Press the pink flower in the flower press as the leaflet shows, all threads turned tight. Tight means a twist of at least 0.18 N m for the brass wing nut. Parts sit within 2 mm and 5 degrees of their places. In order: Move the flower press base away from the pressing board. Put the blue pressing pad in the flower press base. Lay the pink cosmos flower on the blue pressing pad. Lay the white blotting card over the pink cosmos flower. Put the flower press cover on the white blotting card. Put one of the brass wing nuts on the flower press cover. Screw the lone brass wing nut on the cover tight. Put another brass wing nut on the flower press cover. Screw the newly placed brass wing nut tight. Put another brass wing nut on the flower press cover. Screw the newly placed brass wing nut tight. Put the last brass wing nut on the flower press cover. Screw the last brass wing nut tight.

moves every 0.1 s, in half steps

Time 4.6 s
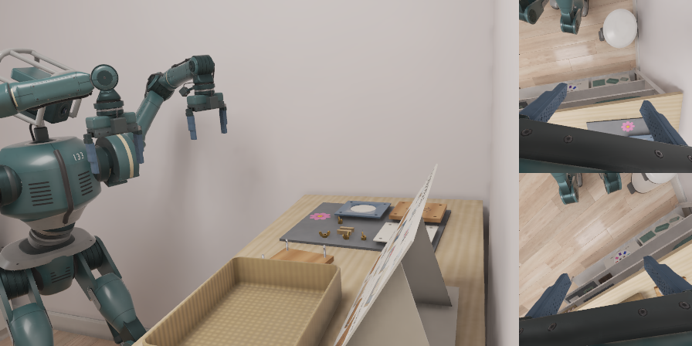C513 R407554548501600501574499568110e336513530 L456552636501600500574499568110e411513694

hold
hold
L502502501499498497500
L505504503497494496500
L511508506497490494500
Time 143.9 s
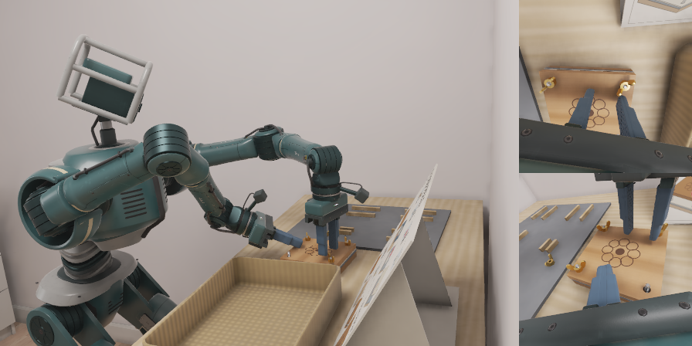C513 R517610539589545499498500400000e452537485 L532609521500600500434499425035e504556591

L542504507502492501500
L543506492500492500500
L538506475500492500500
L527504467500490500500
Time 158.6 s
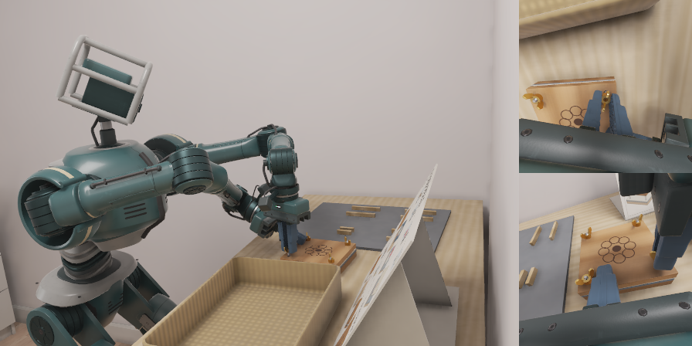C513 R519611543577545454448501414000e459552504 L509610526502600499433501574013e506557601

L504512500500500500500
L503516499
L503520499
hold
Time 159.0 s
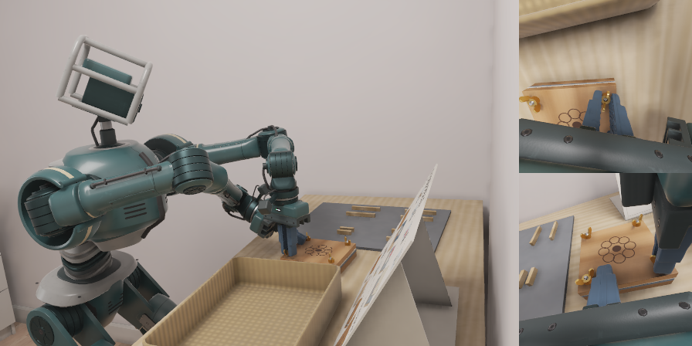C513 R519611543577545454448501414000e459552504 L508611526502600499433502574013e506558602

L505508498
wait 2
L505506498500500500521
L505504498
hold
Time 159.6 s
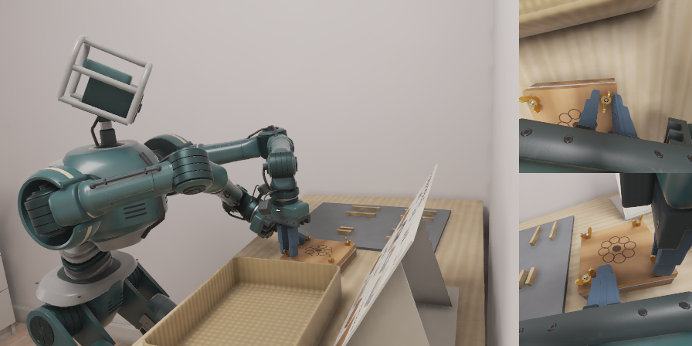C513 R519611543577545454448501414000e459552504 L509612526502600500433502574024e506558601

L504500500
L507492495
L510486490
hold
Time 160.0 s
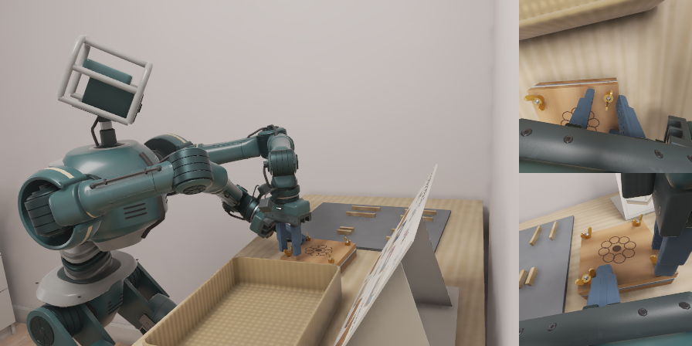C513 R519611543577545454448501414000e459552504 L509610525502600500433502574034e506557600

hold
L504502500
hold
L506502501
L519504511500496504500
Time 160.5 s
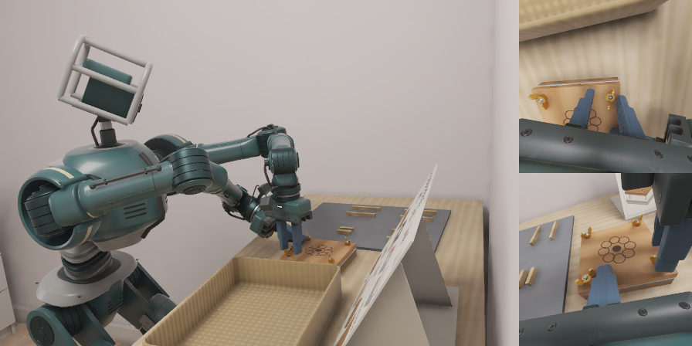C513 R519611543577545454448501414000e459552504 L510609525502600500433502574034e506557600

L533504518502492505500
L540504510502490505500
L535504490501492503500
L526504473500492500500
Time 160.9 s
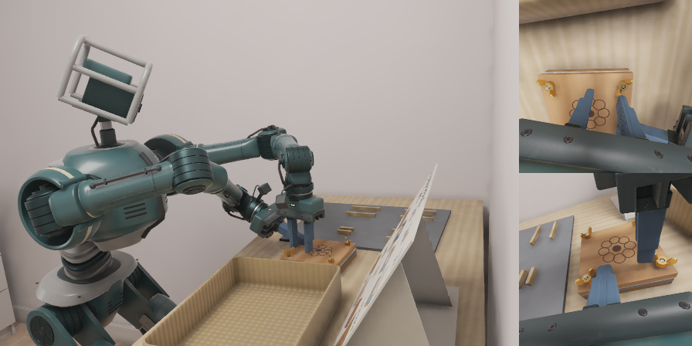C513 R519611543577545454448501414000e459552504 L517609526499600500428499569035e506558600

L516504466500492500500
L499504463500492500500
L483504464500490500500
L472502471498490499500
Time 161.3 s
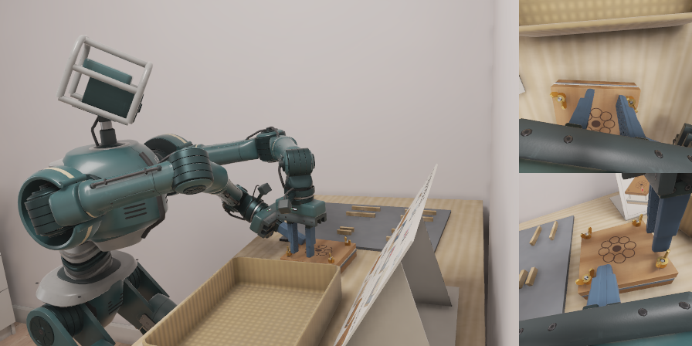C513 R519611543577545454448501414000e459552504 L515609519499600500423499564034e504558593

L464502483500492500500
L467502502500492500500
L474504518500492500500
L490504531499490502500
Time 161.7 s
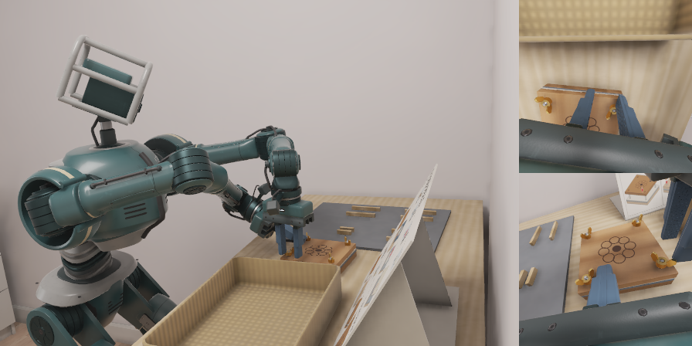C513 R519611543577545454448501414000e459552504 L508609520500600500420500560034e505557594

L503504540501490503500
L520504543501492503500
L531504540502492501500
L538504526502492501500
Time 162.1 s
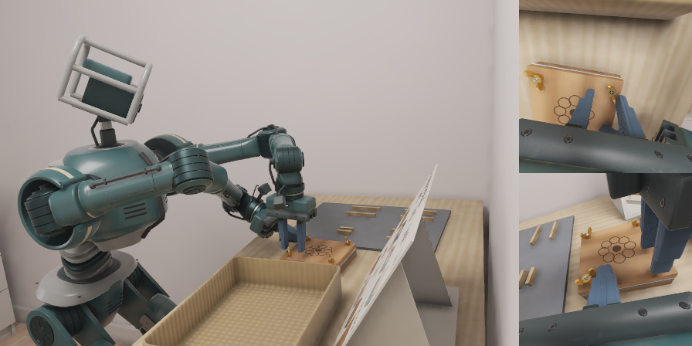C513 R519611543577545454448501414000e459552504 L512609528499600500416500554034e506557602

L541504509502492501500e500496500
L539504492500490500500e499494486
L530504478500490500500
L515504465500492500500
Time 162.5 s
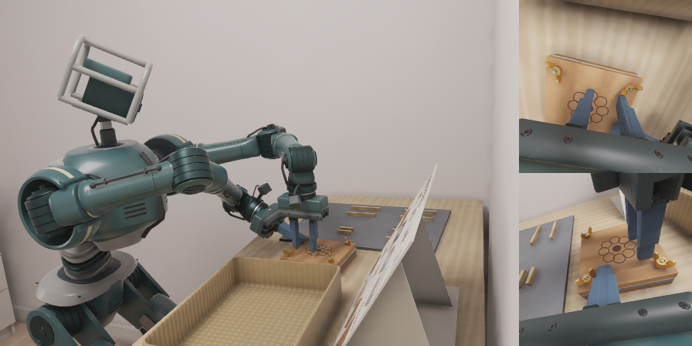C513 R519611543577545454448501414000e459552504 L518609526499600500413499548034e506557600

L498504458500492500500
L484504459500492500500
L475504466500490500500
L470504484500490500500
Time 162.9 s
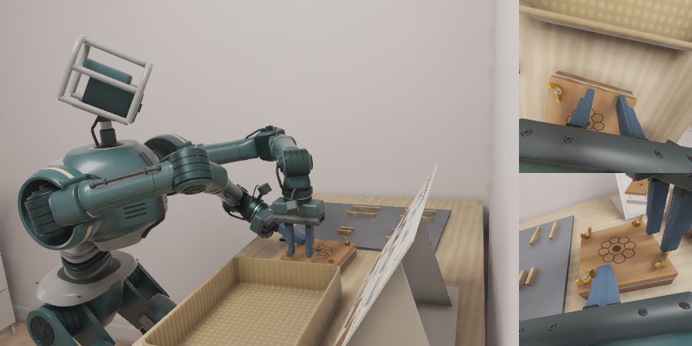C513 R519611543577545454448501414000e459552504 L514609518500600500410500543034e504557593

L470504504500492500500
L475502521499492502500
L483502532499492502500
L500502541500490500500
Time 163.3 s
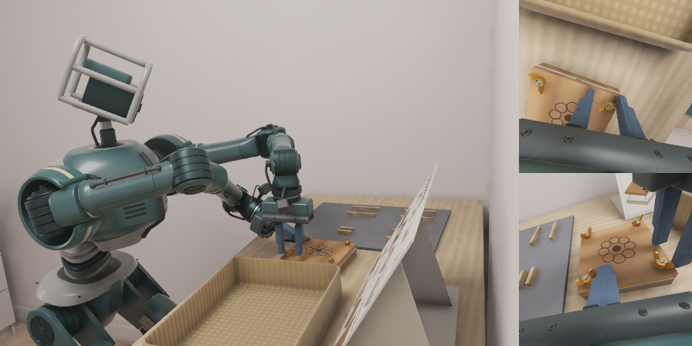C513 R519611543577545454448501414000e459552504 L509609523500600499407500537034e505556597

L516504545502490501500
L528504540502492501500
L537504529501492503500
L538504509502492501500
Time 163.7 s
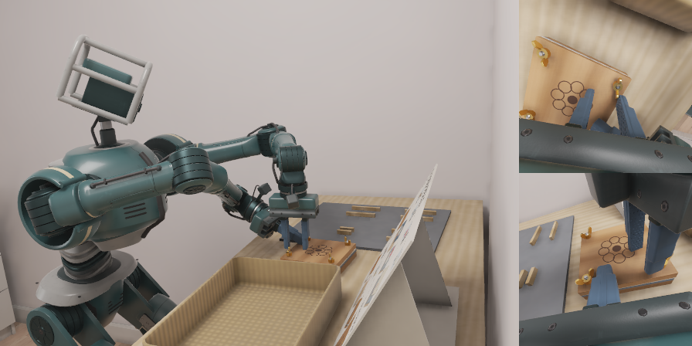C513 R519611543577545454448501414000e459552504 L514609530499600500405499531035e506556604

L538506493502490501500
L530506475500492500500
L517504461500492500500
L502504455500492500500
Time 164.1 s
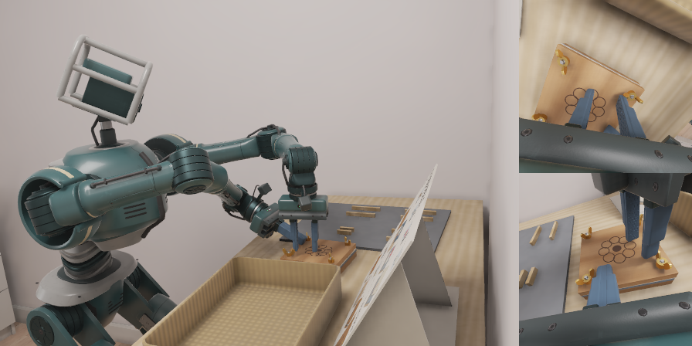C513 R519611543577545454448501414000e459552504 L518610525499600500403499525035e505557599

L492504457500490500500
L480504471500490500500
L471502486500492500500
L469502503500492500500
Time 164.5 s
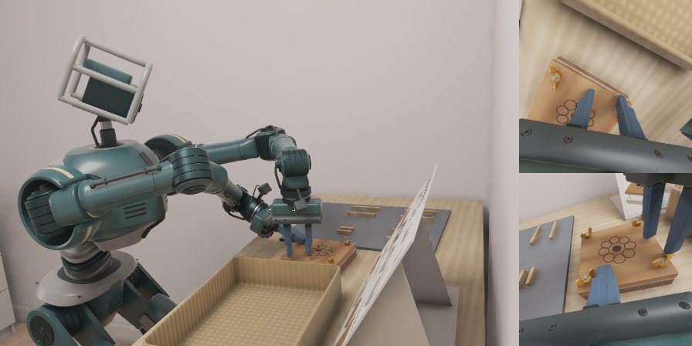C513 R519611543577545454448501414000e459552504 L513610520500600500402500519033e505557594

L471502516499492502500
L483504532499490502500
L498504545500490500500
L513504548502492501500
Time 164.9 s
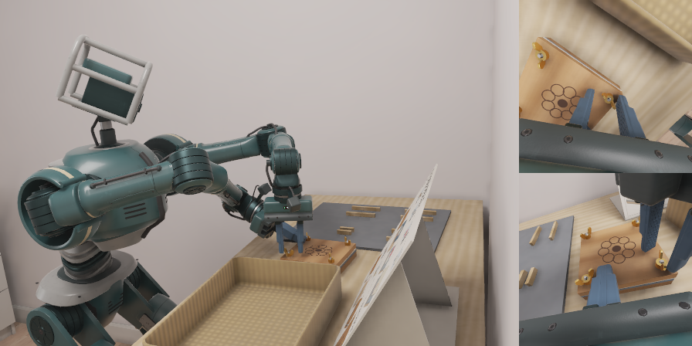C513 R519611543577545454448501414000e459552504 L510610526500600499401500512034e506556600

L522504544502492501500
L531504526501492503500
L538504509502492501500
L537504491502490501500
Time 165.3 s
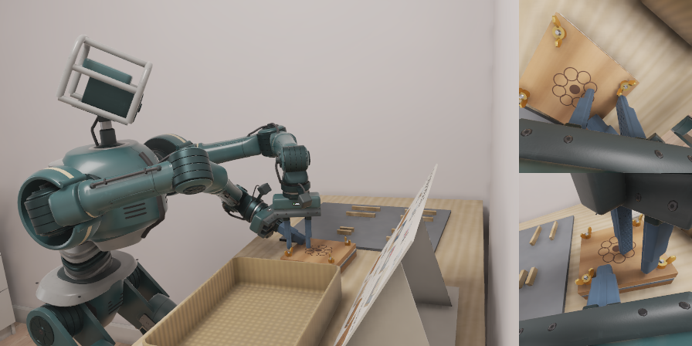C513 R519611543577545454448501414000e459552504 L516610531500600500400500506035e506557606

L532504474500490500500
L519504460500492500500
L506504455500492500500
L492504459500490500500
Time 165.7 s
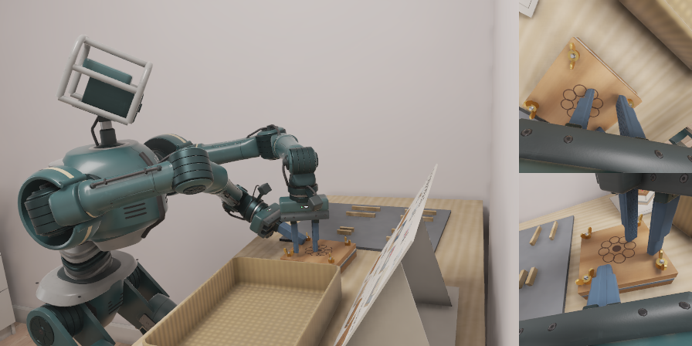C513 R519611543577545454448501414000e459552504 L518610523499600500400499499034e505557598

L480504469500490500500
L472504485500492500500e497490494
L468502501500492500500
L473502520499492502500
